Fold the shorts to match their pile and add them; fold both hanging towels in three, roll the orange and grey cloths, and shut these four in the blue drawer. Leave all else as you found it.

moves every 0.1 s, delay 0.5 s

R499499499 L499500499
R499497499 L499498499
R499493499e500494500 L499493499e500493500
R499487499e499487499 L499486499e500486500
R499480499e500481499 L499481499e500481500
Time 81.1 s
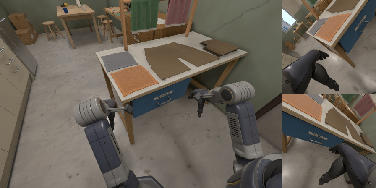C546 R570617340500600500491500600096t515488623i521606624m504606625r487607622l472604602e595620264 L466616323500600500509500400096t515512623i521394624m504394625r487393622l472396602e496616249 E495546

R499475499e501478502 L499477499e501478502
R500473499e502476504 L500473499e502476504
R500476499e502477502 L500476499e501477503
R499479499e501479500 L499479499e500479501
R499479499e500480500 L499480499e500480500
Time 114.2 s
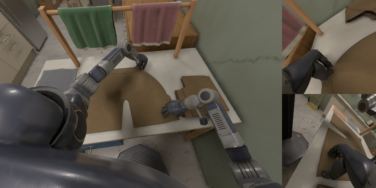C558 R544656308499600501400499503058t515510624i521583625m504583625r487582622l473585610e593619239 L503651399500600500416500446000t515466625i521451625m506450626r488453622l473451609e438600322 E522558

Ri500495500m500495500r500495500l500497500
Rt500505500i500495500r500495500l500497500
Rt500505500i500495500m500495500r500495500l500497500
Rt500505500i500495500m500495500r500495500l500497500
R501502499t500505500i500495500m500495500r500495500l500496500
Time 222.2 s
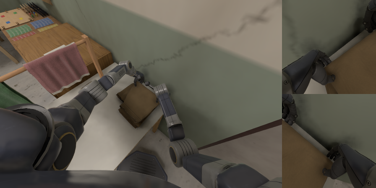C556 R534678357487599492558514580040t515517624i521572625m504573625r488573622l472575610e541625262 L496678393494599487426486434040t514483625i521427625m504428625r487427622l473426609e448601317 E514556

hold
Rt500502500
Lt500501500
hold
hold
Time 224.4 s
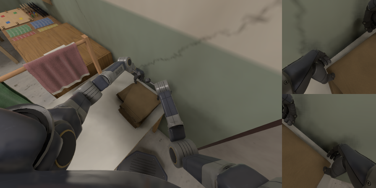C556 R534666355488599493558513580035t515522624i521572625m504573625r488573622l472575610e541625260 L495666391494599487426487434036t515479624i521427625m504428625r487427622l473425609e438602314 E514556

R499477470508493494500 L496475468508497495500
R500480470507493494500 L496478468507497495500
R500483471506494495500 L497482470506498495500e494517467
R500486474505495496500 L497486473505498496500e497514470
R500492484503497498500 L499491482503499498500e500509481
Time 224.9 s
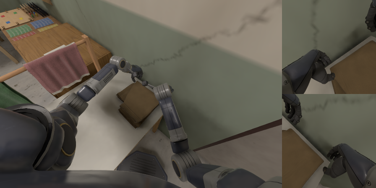C556 R533650345499600506548495588036t515521624i521572625m504573625r488573622l472575610e546631247 L493650381505600502430505429036t515479624i521427625m504428625r487427622l473425609e424612299 E514556

R500497494501499499500 L500497493501500499500e500503494
L501500499
hold
hold
hold
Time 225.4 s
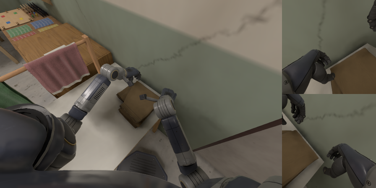C556 R533640331507598519536480591036t515521624i521572625m504573625r488573622l472575610e551633235 L491640366513598516435520427036t515479624i521427625m504428625r487427622l473425609e421621283 E514556

B500500501
B500499507
R501500499 B500498516
B499497525
B499496534
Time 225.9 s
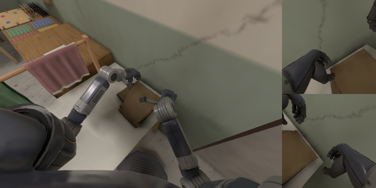C556 R533640330508598519536480591036t515521624i521572625m504573625r488573622l472575610e551633234 L491640366514598515435520427036t515479624i521427625m504428625r487427622l473425609e421621282 E514556

B499495543
B500494551
B499493557
B499492563
B499491569
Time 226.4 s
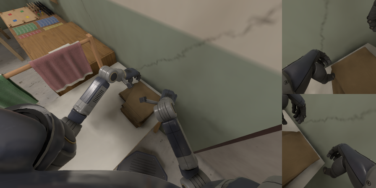C556 R533640330507598519536480591036t515521624i521572625m504573625r488573622l472575610e551633235 L491640366513598515435520427036t515479624i521427625m504428625r487427622l473425609e420621281 E514556

B500491574
B499491577
B499491580
B499490581
B499490581
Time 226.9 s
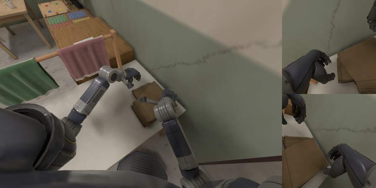C556 R533640330508598519536480591036t515521624i521572625m504573625r488573622l472575610e551633236 L491640366514598515435520427036t515479624i521427625m504428625r487427622l473425609e420621280 E514556

B499490580
B499491579
B499491576
B499491572
B500492566
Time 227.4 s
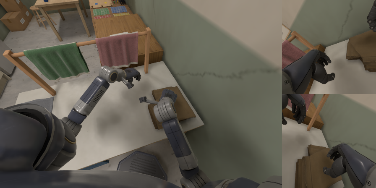C556 R533640330508598519536480591036t515521624i521572625m504573625r488573622l472575610e552633236 L491640366514598515435520427036t515479624i521427625m504428625r487427622l473425609e420621280 E514556

B500493560
B499493554
B499494547
B499496538
B500497529
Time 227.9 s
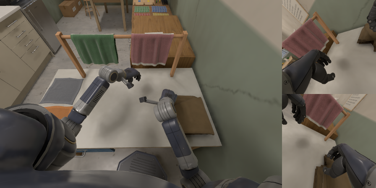C556 R533640330508598519536480591036t515521624i521572625m504573625r488573622l472575610e551633236 L491640366514598515435520427036t515479624i521427625m504428625r487427622l473425609e420621281 E514556

B500497521
B500498512
hold
hold
hold
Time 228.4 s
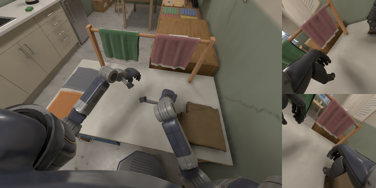C556 R533640330508598519536480591036t515521624i521572625m504573625r488573622l472575610e551633235 L491640366514598515435520427036t515479624i521427625m504428625r487427622l473425609e421621283 E514556

hold
E494496
E474485
E452473
E443467
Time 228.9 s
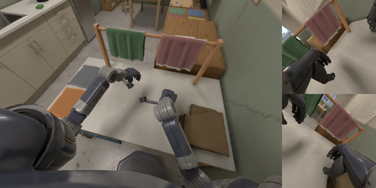C556 R533640330508598519536480591036t515521624i521572625m504573625r488573622l472575610e551633235 L491640366514598515435520427036t515479624i521427625m504428625r487427622l473425609e421621283 E514556

E455474
hold
hold
hold
hold
hold
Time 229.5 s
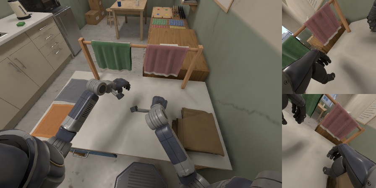C549 R512642333503598520516480597036t515521624i521572625m504573625r488573622l472575610e549635244 L463642360510598518451520415036t515479624i521427625m504428625r487427622l473425609e412623264 E502549

hold
R504498503501501503500 L501498501500498497500
R508497507503502506500 L501496504501497494500
R511496508503502507500 L501495505501496492500
R512496509503502508500 L502495505501495491500
R512495510504502509500 L502495506501494490500
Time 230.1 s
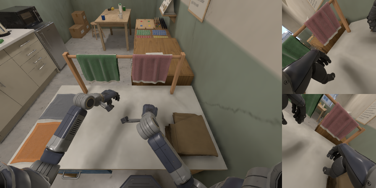C548 R508643333503598520513480597036t515521624i521572625m504573625r488573622l472575610e549636245 L458643358509598518455520413036t515479624i521427625m504428625r487427622l473425609e411624260 E500548

R513495511505503509500 L501494507501494490500
R513495511504503510500 L501494507501494489500
R514495512504503510500 L502494507502494489500
R514494513505503511500 L502494507502494488500
R515494513505503511500 L502494507501493487500
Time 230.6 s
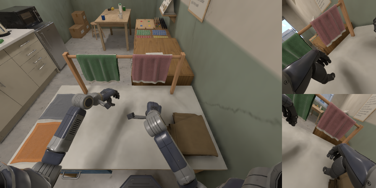C548 R513640339489596527520476595036t515521624i521572625m504573625r488573622l472575610e551636243 L459640362524595521467528410036t515479624i521427625m504428625r487427622l473425609e413625259 E500548

R516495513505504511500 L501494508501493487500
R515495514505504512500 L502494509501493487500
R515495515506504513500 L502494509502492487500
R516494515506504512500 L502494509502492486500
R517494515506503512500 L502493508502492486500
